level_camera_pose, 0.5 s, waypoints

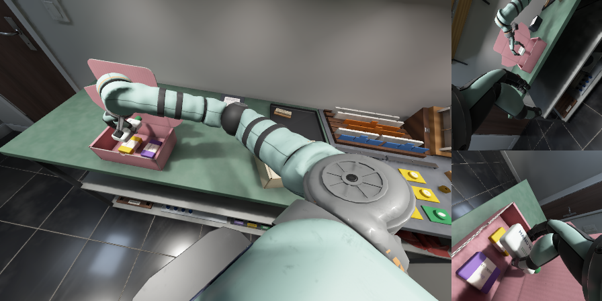R -311 391 370, 8 96 25, -97 1 25, 45, tips 13 11 104, 18 69 105, 3 69 105. L -474 342 -54, -14 96 22, -32 17 -93, 43, tips 12 -11 104, 18 -67 105, 3 -67 105. Base. Head -36 47. Camera 515, 6 79 61, 100 -7 0
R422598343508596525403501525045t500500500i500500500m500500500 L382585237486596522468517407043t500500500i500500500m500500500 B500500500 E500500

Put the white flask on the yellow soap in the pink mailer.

R412598344507596525403500526031t500514498i499490499m500495499 L382585237486596523468518407044 E501500
